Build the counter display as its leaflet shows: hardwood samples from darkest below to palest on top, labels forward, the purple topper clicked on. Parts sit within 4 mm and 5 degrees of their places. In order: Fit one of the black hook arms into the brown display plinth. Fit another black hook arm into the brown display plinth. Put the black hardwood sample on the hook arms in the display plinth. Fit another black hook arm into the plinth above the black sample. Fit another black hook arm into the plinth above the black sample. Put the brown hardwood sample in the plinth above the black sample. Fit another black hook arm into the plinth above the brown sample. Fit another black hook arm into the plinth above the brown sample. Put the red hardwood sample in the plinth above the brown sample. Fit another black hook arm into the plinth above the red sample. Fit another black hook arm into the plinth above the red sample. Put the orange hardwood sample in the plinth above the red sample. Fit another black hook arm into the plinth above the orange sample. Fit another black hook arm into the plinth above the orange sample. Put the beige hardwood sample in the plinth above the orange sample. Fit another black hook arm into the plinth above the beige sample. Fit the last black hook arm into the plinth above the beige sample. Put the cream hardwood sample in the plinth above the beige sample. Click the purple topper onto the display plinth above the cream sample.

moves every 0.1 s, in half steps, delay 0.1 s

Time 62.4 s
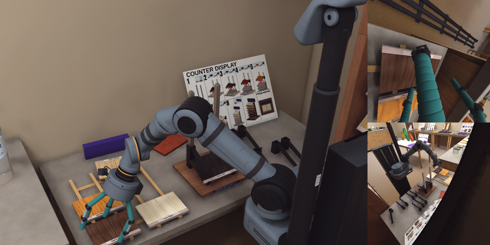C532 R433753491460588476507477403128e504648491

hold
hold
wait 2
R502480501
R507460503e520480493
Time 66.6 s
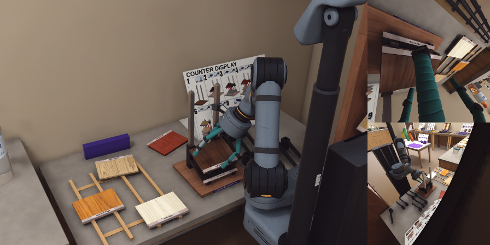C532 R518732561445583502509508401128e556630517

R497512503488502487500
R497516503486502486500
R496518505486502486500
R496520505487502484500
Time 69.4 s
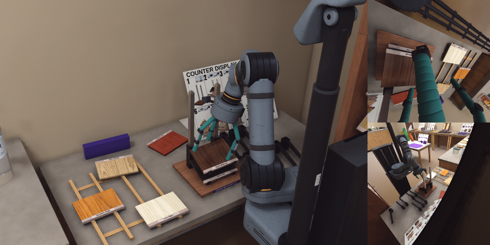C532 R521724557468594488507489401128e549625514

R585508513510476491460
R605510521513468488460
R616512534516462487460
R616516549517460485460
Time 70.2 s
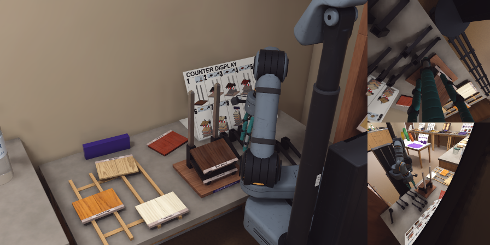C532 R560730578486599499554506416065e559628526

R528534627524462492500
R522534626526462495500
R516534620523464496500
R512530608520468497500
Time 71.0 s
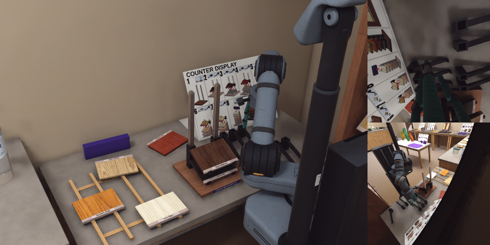C532 R568742620488597519585520452050e565644554

R497500503502500501500
hold
R497504501
R493522508
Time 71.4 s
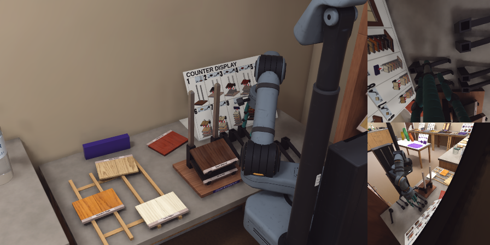C532 R568742621487597520585521452050e566644555

R489542513502498501500
R488550515
R491546512
R495530507
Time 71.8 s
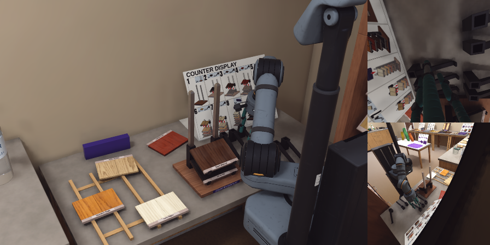C532 R565751623487597520586521453050e565649558

R499512502500500500464
R500502500
R500502500
hold
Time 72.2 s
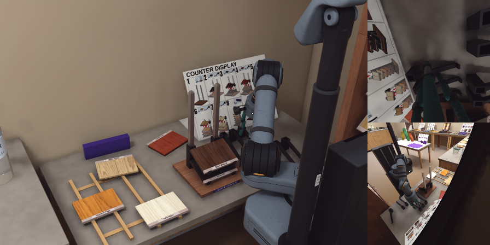C532 R565754624487597520586521453042e565651560

R500502500
hold
hold
hold
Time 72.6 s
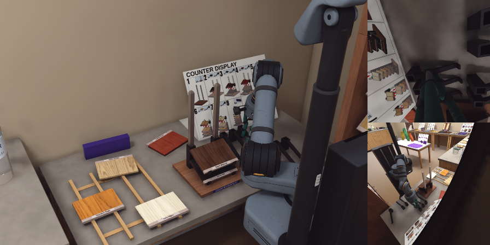C532 R565754624487597520586521453023e565651560

hold
R500476500
R500450500e497482486
R499424497
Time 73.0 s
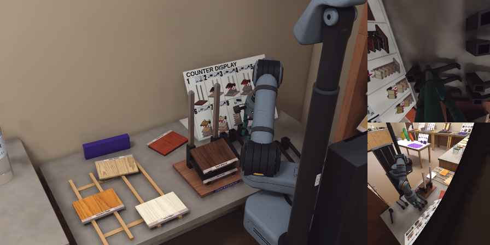C532 R565751624487597520586521453022e565650559

R498408495
R492392488
R486386482
R480382475
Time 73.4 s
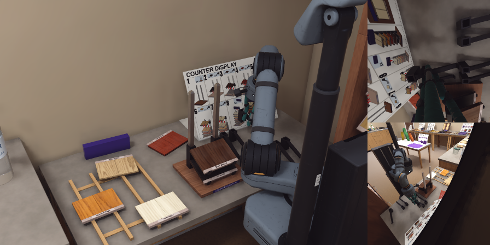C532 R564730622487597520586521453022e564641553

R475382469
R471386463
R470388456
R465392452
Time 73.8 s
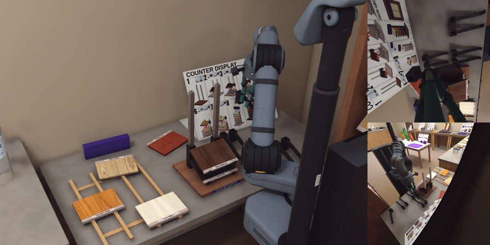C532 R559707616487597521586521453022e560630542

R461394446
R457402440
R452406436
R447410430
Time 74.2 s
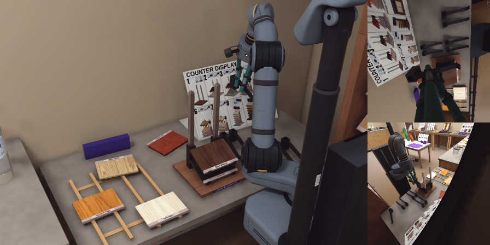C532 R550682603487597521586521453022e557623531

R446416428
R446428428
R447442430
R456466442
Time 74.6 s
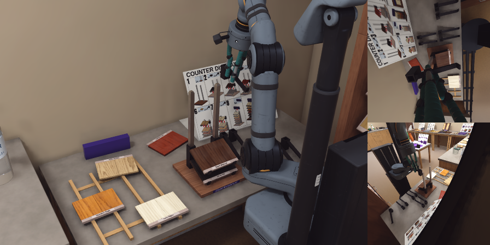C532 R539664587487597521586521453022e554620520

R467488457
R481500476
hold
hold
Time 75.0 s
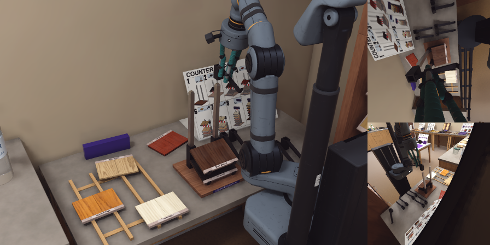C532 R533661579487597520586521453022e552619514

hold
R497512503503500499500
R496526505
R497532503
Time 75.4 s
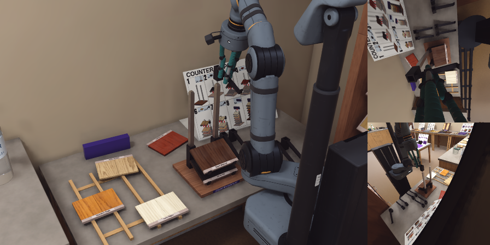C532 R533664580488597520586521453022e552619513

R499530502
R500528500
R500532500
R500548500
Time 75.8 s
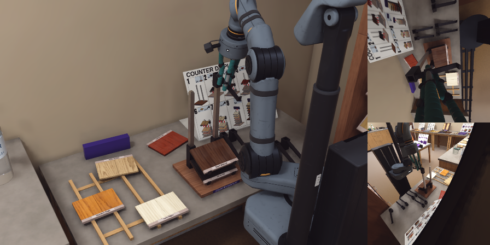C532 R533670580488597521586521453022e552619510

R500566500
R500586500
R500604500e490506488
R500610500
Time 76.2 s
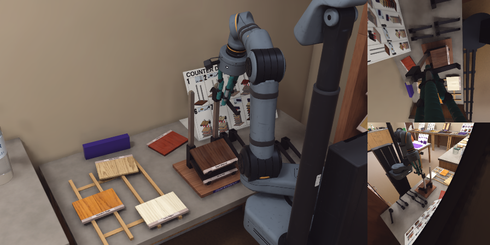C532 R533687580487597521586521453022e551619506

R498610499
R499608502
R499598502
R500578500
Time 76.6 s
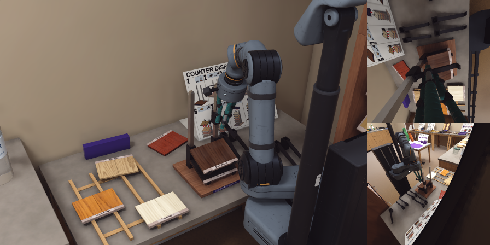C532 R533711580487597521586521453022e549621508

R500556500
R500538500
R500526500
R500516500
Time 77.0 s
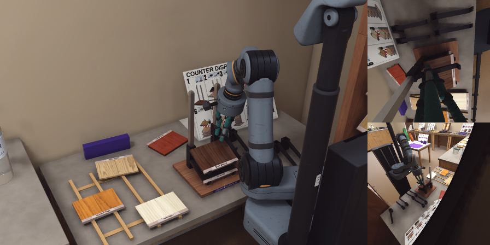C532 R533723580488597521586521453022e549623512

R500510500
hold
hold
hold
R499500502500498500522
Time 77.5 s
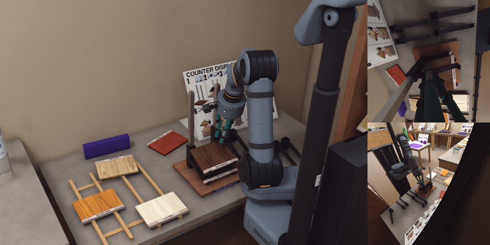C532 R533725580488597521586521454022e549623513

R500498500
R500496500500500500500
R501494498
R501484496
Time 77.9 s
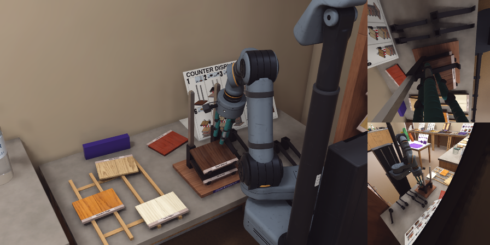C532 R533724580488597521586521454038e549623513

R503474493
R503470493
R502474494
R501486496
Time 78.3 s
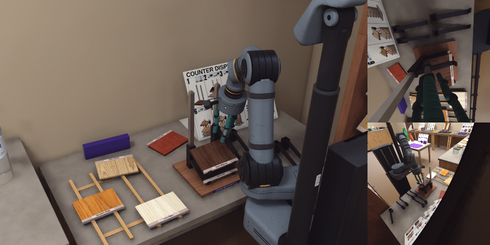C532 R533719578487597521586521454044e549622510

hold
hold
R522492500498496499506
R549482500496492499500
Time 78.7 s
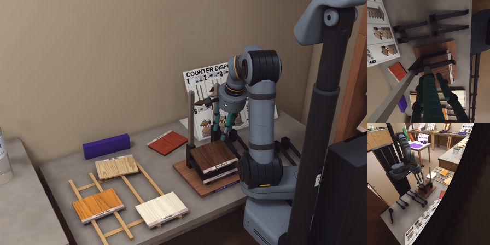C532 R534718578488597521586521454044e549621509

R578478502492490499500
R600480508490486498500
R614492522488482498500
R621506532487482495500
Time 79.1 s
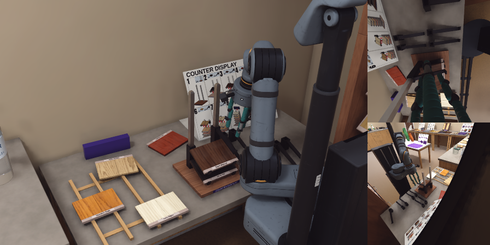C532 R549713579487598516590519460050e554620512

R617520541489482496500
R611530547490482494500e552530593
R608538552490484494500
R605542555491484495500
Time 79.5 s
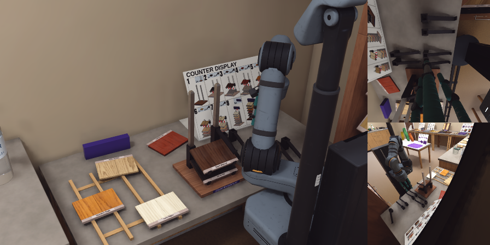C532 R574716588488599506595513472050e564624531

R604544557491484495500
R602544557493484495500
R602544557494484493500
R602544557494484493500
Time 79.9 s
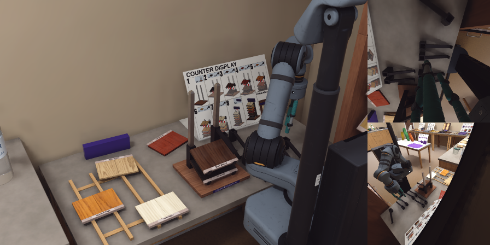C532 R597726600491600496598509483050e579633552

R602544557494484493500
R601542556494484493500
R597540554493484495500
R588538551495486496500
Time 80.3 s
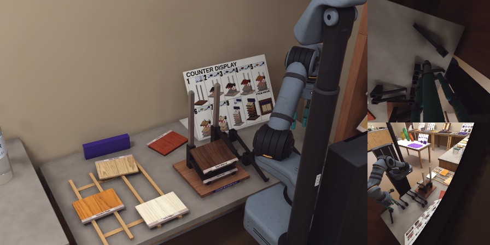C532 R619735612496599489600504495050e595645571

R568530539498490495500
R545520528500492496500
R520508516
hold
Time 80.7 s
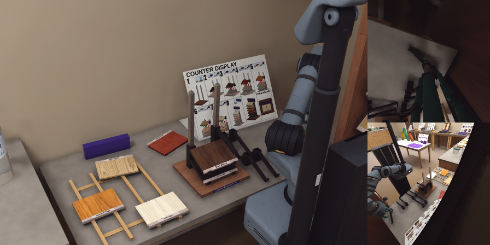C532 R634742621499599484600502504050e608656582

hold
hold
R499524497e497518503
R500548496
